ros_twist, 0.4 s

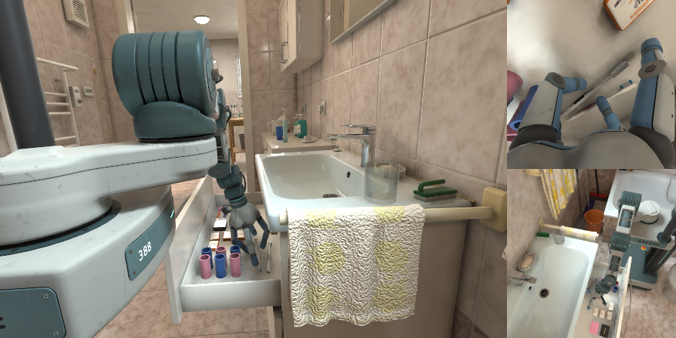R 308 520 532, 27 -5 -96, 96 -1 27, 31, tips 0 -24 157, 107 0 151, 0 25 157, -107 0 150. Camera 300 -293 995, 2 97 -22, 100 -3 -5

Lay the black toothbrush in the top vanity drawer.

twist: {linear: {x: -0.047, y: -0.002, z: 0.122}, angular: {x: -0.05, y: -0.05, z: 0.06}}
gripper: {position: 0.035}
thumb: {thumb_x: 0.000, thumb_y: -0.001, thumb_z: 0.002}
index: {index_x: 0.019, index_y: 0.000, index_z: -0.015}
middle: {middle_x: 0.000, middle_y: -0.003, middle_z: 0.002}
ring: {ring_x: -0.019, ring_y: 0.000, ring_z: -0.015}
